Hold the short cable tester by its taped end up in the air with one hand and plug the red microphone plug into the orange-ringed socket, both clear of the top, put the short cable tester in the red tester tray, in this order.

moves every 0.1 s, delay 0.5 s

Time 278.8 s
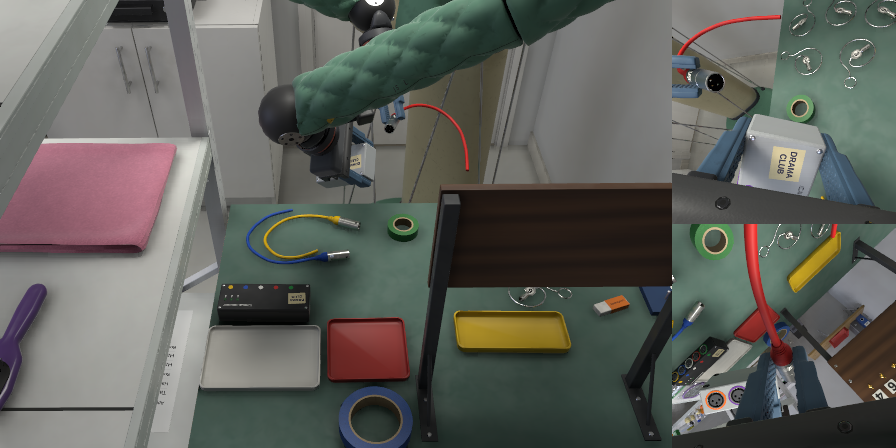C544 R524671490517561422586452482018e403600575 L511679468555574539492551414060e590573446

hold
hold
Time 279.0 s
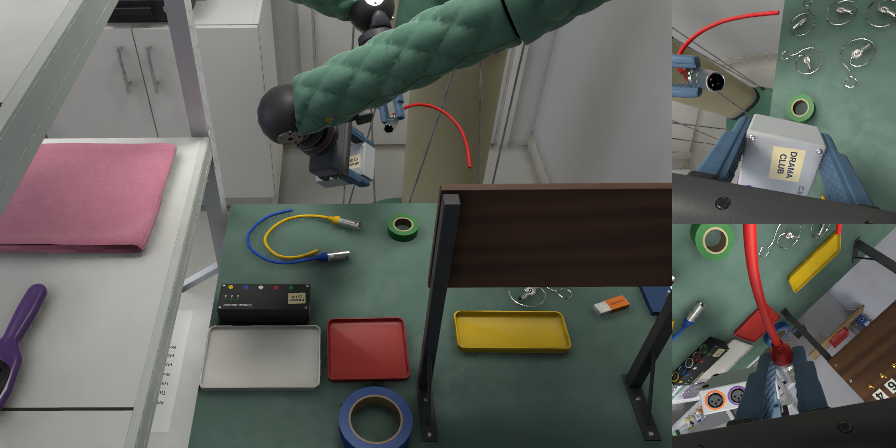C544 R524671490517561422586452482018e403600575 L511679468555574539492551414060e590573446

hold
R500498502500499501500 L501497502
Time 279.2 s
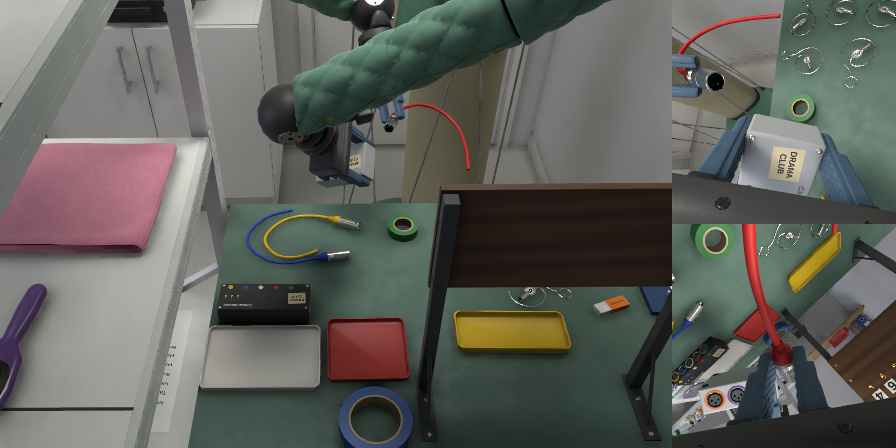C544 R524671490517561422586452482018e403600575 L511679468555574539492551414060e590573446

R497497506503496504500 L506493503496499498500
R494495511505492508500 L512488505492497495500
